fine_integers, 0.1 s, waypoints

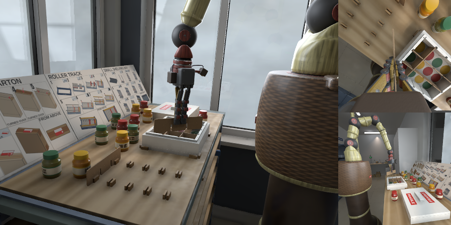R 433 219 157, -1 1 -100, 78 -62 -1, 2. Base. Camera 102 972 395, 43 -87 -26, -89 -46 6
43323,21949,15694,-28207,-13560,70,207,0,0,0

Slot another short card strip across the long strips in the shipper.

48323,9951,15173,-31196,-3747,101,28,7,-26,-1
